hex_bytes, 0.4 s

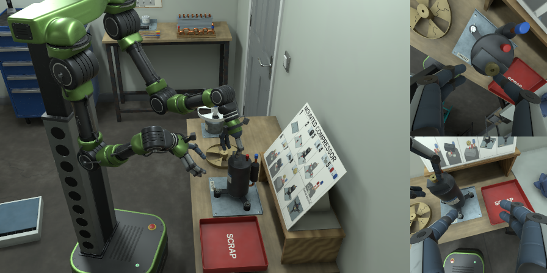R -6 917 1088, 71 71 -6, -9 0 -100, 75, tips 0 -47 145, 12 46 147, -12 46 147. L 114 951 1217, 0 100 0, 57 0 -82, 48, tips 0 35 146, 12 -30 146, -12 -31 146. Base. Camera 2017, 0 59 81, 100 -1 0

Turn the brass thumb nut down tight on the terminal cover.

7FD8057FA80080080065C80080080080080080080080080093F7157F5800800800A6C8007E57F6800800800800800800800800800
